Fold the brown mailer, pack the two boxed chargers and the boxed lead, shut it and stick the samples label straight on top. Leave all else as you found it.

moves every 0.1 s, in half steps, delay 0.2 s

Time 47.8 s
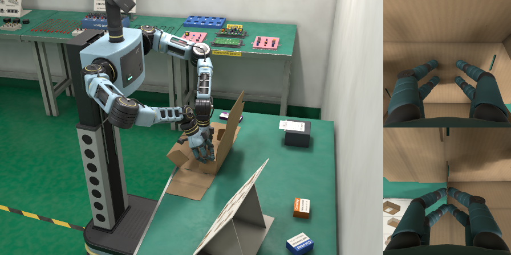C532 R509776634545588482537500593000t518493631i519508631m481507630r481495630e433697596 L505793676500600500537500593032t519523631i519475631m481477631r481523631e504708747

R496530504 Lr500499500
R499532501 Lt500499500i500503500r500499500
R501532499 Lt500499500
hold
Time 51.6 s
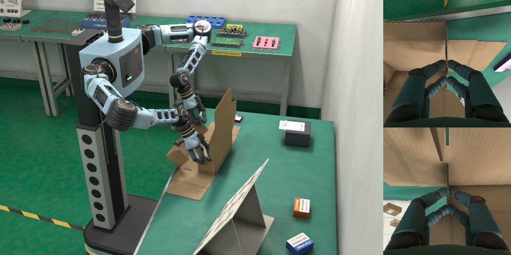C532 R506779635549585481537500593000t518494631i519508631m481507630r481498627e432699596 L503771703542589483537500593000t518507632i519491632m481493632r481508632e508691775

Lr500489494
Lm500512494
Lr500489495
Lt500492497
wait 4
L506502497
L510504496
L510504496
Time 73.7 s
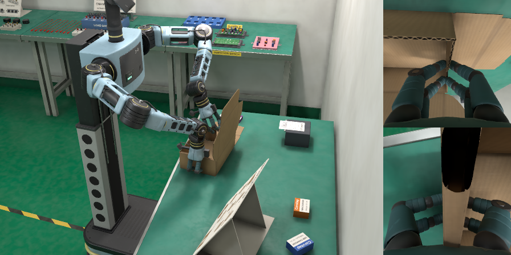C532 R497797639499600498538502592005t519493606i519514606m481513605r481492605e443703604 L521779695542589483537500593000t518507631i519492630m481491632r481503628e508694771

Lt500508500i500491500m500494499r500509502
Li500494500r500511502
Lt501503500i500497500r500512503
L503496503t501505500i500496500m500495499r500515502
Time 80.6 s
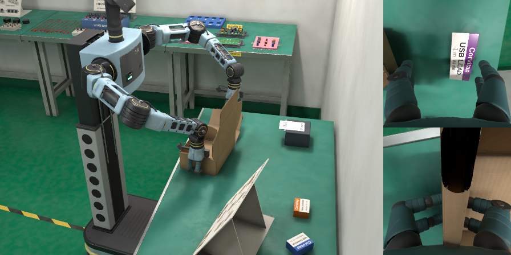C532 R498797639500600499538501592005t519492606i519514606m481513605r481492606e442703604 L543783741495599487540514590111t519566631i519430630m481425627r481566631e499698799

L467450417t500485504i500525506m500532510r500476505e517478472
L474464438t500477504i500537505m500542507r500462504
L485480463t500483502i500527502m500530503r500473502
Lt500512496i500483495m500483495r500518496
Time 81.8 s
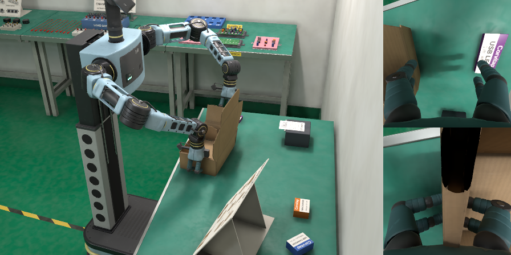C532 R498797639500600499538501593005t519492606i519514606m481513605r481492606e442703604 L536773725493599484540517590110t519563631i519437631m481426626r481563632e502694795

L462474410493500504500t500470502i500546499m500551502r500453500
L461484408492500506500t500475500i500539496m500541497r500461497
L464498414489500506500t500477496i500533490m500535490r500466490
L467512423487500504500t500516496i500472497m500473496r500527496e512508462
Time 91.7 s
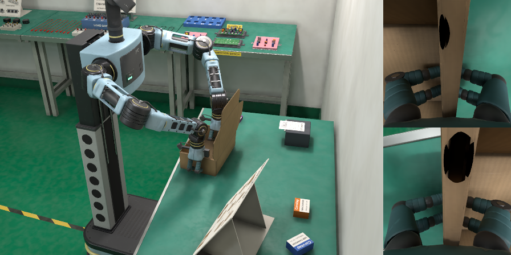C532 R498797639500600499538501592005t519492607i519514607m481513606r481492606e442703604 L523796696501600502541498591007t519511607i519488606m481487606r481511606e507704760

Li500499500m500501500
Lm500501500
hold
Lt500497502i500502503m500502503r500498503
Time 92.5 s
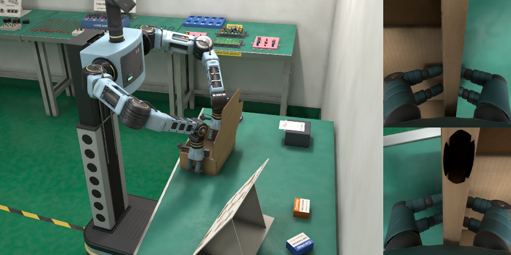C532 R498797639500600499538501592005t519492607i519514607m481513606r481492606e442703604 L523795696500600502541498591009t519512609i519486609m481487608r481513608e507704760

Li500500501m500505500
Lt500496498i500504497m500504497r500494497
Lt500489493i500512490m500511490r500485490
Lt500485488i500518482m500517482r500479482
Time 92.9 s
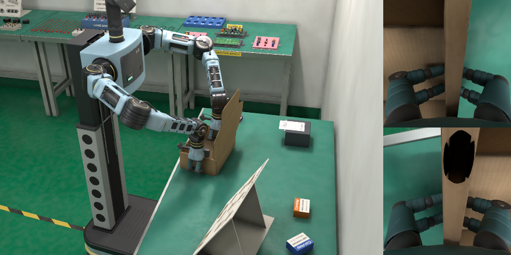C532 R498797639500600499538501592005t519492607i519514607m481513606r481492606e442703604 L523795695500600502541498591009t519515609i519489609m481490609r481515609e507704760

Lt500486489i500518483m500518482r500480482
Lt500488491r500482484
Lm500517484
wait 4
L497498503
L496498504
hold
hold
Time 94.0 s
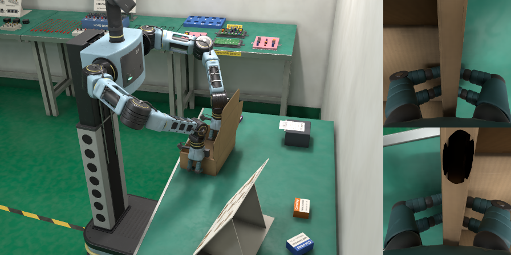C532 R498797639500600499538501592005t519492607i519514607m481513606r481492606e442703604 L523795696500600502541498591002t519510607i519492607m481492607r481511607e507704760

hold
L499504501
L499510501t500491493i500514488m500514488r500485487
L499514501t500493496i500511492m500511492r500488491
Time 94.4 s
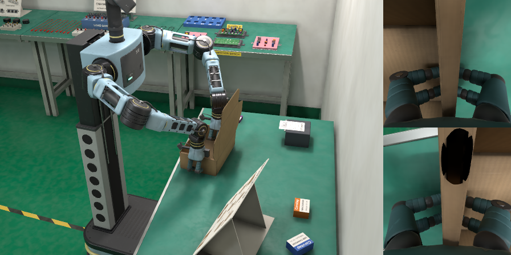C532 R498797639500600499538501592005t519492607i519514607m481513606r481492606e442703604 L523795696500600502541498591002t519510607i519491607m481492607r481511607e507704760

L499516501t500494497i500509494m500509494r500490493
L499522501t500495498i500507495m500507495r500491494
L499528501t500496498i500506496m500506496r500492495
L499532501r500493496
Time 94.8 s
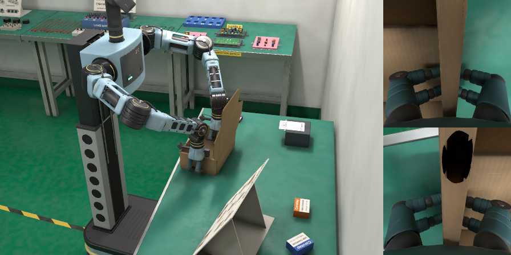C532 R498796639500600499538501592005t519492607i519514607m481513606r481492606e442703604 L523796696500600502541498591003t519510607i519491607m481492607r481511607e507704760

L499536501t500497499i500506497m500505497r500494497
Rm500497498 L499538501i500505498
L499538501r500495499
R501506499 Lt500497500m500504499
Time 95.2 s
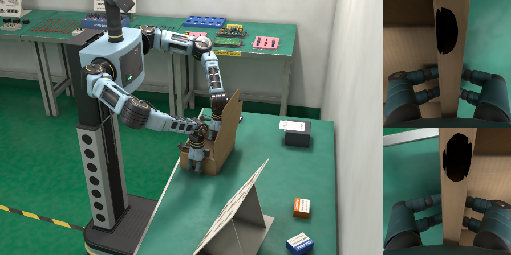C532 R498796639500600499538501592005t519492607i519514607m481513606r481492606e443703604 L523796696501600502541498591003t519510606i519491606m481491606r481511605e507705760

Li500504499
hold
hold
Lr500495499
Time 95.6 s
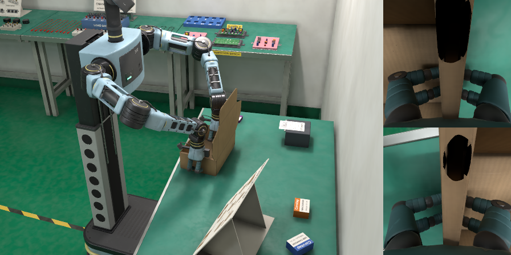C532 R498796639500600499538502592005t519492607i519514607m481513606r481492606e443703604 L523797696501600502541498591004t519511607i519491605m481491606r481511605e507705760

hold
R504502499 Lt500497499
hold
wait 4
Rr500504497
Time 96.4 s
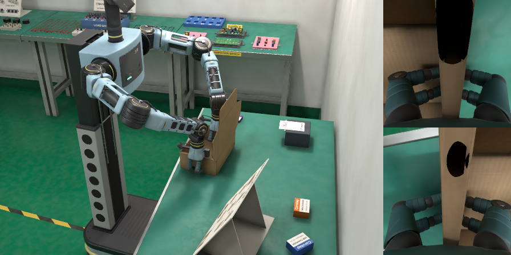C532 R498796639500600498538502592006t519492607i519515607m481514607r481492607e443703604 L523797696501600502541498591004t519511607i519491605m481491606r481512606e507706760

hold
hold
Rt500501500i500498499m500498499r500502499
Rt500501500i500499500m500499500r500501500
Rt500498500i500502500m500502500r500498500
Rt500497500i500503500m500503500r500497500
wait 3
Rt500496501i500499501m500499501r500497501
R503502500t500494501i500500501m500500501r500494501
R501498504500504503500t500494501m500501502r500494502
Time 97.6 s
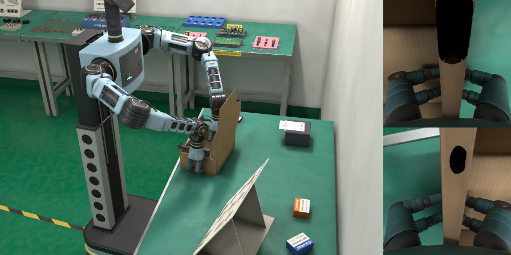C532 R498796639500600498538502592012t519489607i519517607m481517607r481489607e443703604 L523797696501600502541498591004t519511607i519491605m481491606r481512606e507706759

R501496507500506503500i500501501
R503494506
R504494504
hold
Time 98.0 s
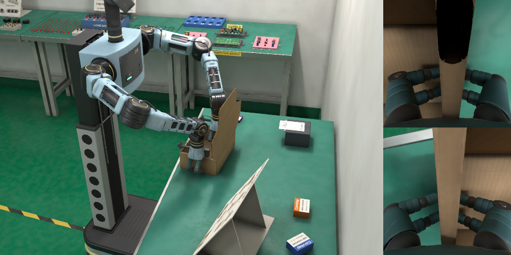C532 R498796639499600498539502592018t519483609i519517608m481517608r481483608e443703605 L523797695501600502541498591004t519511607i519491605m481491606r481512606e507706759

hold
hold
Rt500505500i500495500m500495500r500505500
hold
Rm500495500
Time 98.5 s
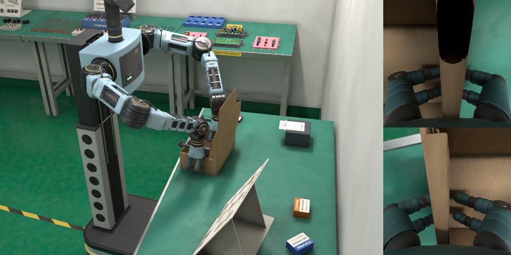C532 R498795640499600498540502591019t519483609i519518609m481517609r481483609e443703605 L523797695501600501541498591004t519511607i519491605m481491606r481512606e507706759

Rt500499500i500495500m500495500r500505500
Rt500499500i500495500m500495500r500499500
Rm500495500r500499500
Ri500500499m500500499r500501499
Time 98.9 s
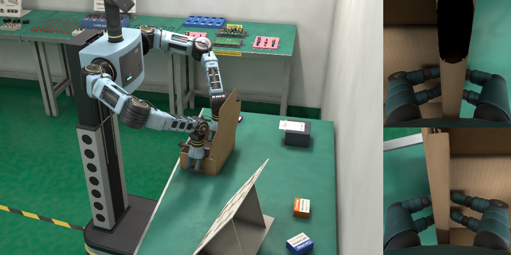C532 R498795640499600498540502591010t519487609i519513609m481512609r481487609e443703605 L523797695501600502541498591004t519511607i519491605m481491606r481512606e507706759

Rt500506496i500493494m500493494r500510493
Rt500511492i500486488m500486487r500518486
Rt500514488i500481482m500481481r500522480
Rt500512490r500520482
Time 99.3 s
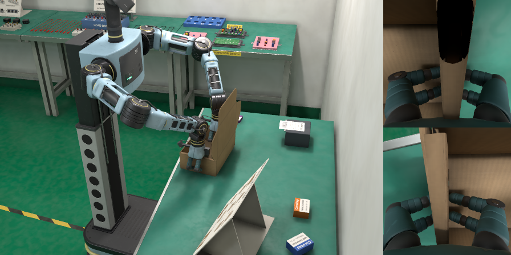C532 R498795640499600498540502591007t519486608i519509608m481509608r481487609e443703605 L523797695501600502541498591004t519511607i519491605m481491606r481512606e507706759

Rm500482483
Rt500511491i500483484
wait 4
R506502500
R507502501
hold
hold
hold
R506506503t500509494i500486488m500485488r500517486
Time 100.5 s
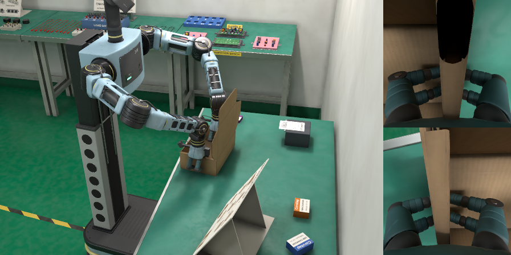C532 R498795640499600498541502591002t519489607i519507607m481508607r481489608e443703605 L523797695501600501541498591004t519511607i519491605m481491606r481512606e507706759

R506512503t500507496i500489491m500488491r500514489
R506516503t500505497i500491493m500490493r500512492
R506520503t500504497i500493494m500492494r500510493
R504526501t500504498i500494495m500493495r500510494
R504532501t500504499i500495497m500494496r500509495
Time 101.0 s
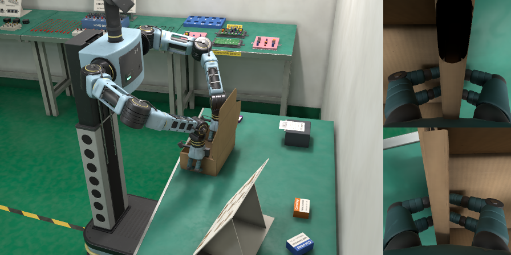C532 R498796640499600498541502591003t519488607i519508607m481508607r481489608e443703605 L523797695501600501541498591004t519511607i519491605m481491606r481512606e507706759

R504536501t500504499r500508496
R504540501t500503499i500496498m500495497
R503542500i500496499m500495498
R503542500r500507498
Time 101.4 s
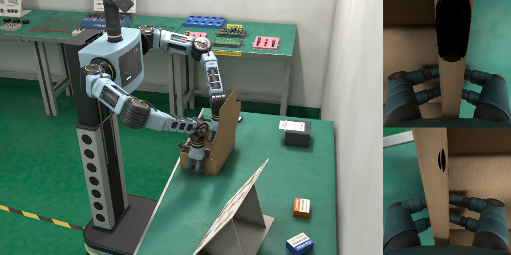C532 R498796640500600498541502591003t519488607i519507605m481508606r481489606e443704605 L523797695501600502541498591004t519511607i519491606m481491606r481512606e507706759

Rm500496500
Rt500503500
Ri500497500r500507499
hold
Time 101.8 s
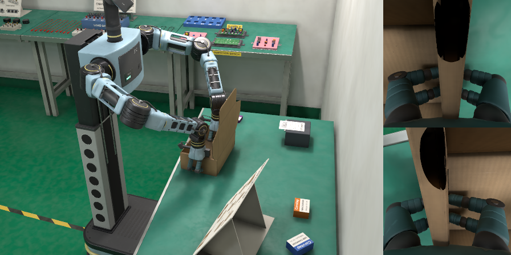C532 R499797640500600498541502591004t519487606i519507604m481508605r481488606e444704605 L522797695501600501541498591004t519511607i519491606m481491606r481512606e507706759

hold
hold
hold
R500538500500500503500
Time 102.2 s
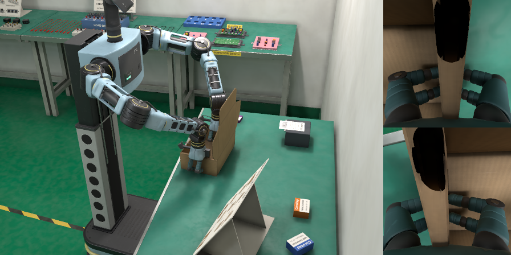C532 R499797640500600498541502591004t519487607i519508605m481508605r481488606e444705606 L522797696501600501540498591004t519511607i519491606m481491606r481512606e507706759

hold
Rt500503499m500496499r500506498 Li500503499m500503499r500495499
R500530500t500501500i500499500m500499500r500503499 L501526504t500499500i500501500m500501500r500498500
R500520500t500499500i500501500m500501500r500499500 L501518504t500501500i500499500m500499500r500501500
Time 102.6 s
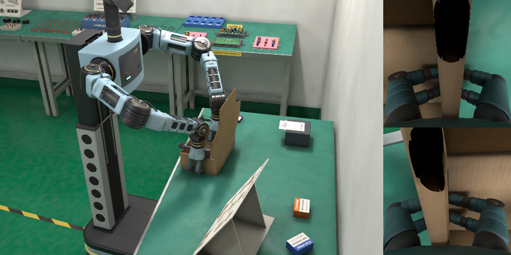C532 R499797640500600498540502591004t519487607i519507605m481508606r481488607e444705606 L522797696501600501540498591004t519511607i519491606m481491606r481512606e507706759

R501518499t500497500i500503500m500503500r500497500 L501516504t500503500i500497500m500497500r500503500
R501516499t500498500i500502500m500502500r500498500 L501514504
hold
Rt500498500i500502500m500502500r500498500 Lt500503500i500497500m500497500r500503500
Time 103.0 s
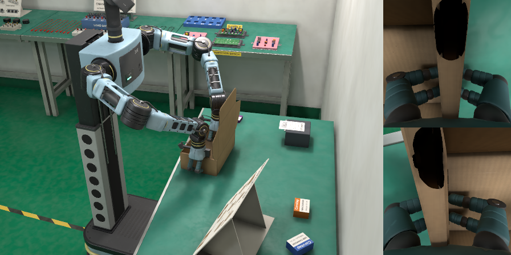C532 R499797640500600498540502591008t519485607i519509605m481510606r481486607e443704605 L522797696500600502541498591008t519513607i519489606m481489606r481514606e507706760

R499510499i500502500m500502500r500498500 L501508504m500496500r500501500
R499502499t500497500i500505500m500504500r500497500 L501500504t500504501i500495502m500494502r500503501
R500488497t500497501i500508502m500507502r500496501 L501484504t500504502i500494503m500493503r500504502
R500468500t500497501i500508503m500508502r500496501 L500466503t500505502i500494503m500494503r500505503
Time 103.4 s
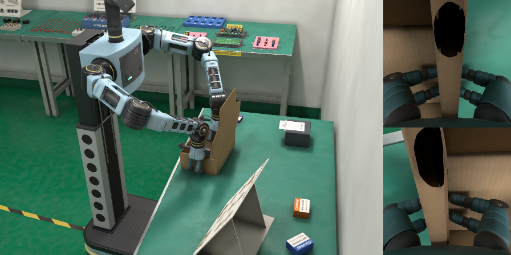C532 R499797640500600498540502591012t519483607i519511605m481512606r481484607e443704605 L522797696500600502541498591014t519516607i519486606m481486606r481516606e507705760

R499434501t500496502i500508503m500508503r500495502e493464487 L499432501t500505501i500494502m500494502r500506502
R496402501t500496501i500506502m500506502r500495501e493446485 L497402503
R494382503t500496501i500506502m500506502r500495502 L496382501t500504501i500495501m500495501r500504501
R496378501m500504501 L497378503e504440521
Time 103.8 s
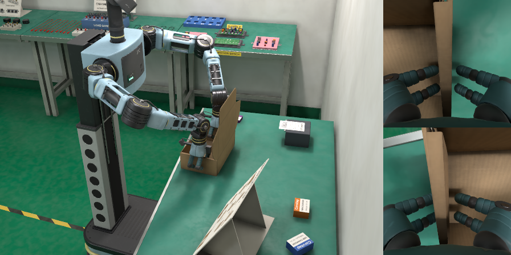C532 R499790640499600498540502591025t519479609i519520608m481520608r481479608e442702604 L523790696500600502541498591026t519522609i519479609m481479609r481521609e508703762

R497406500r500498501 L499406501
R500446500 L499444501r500501500
Lr500501500
R500494500
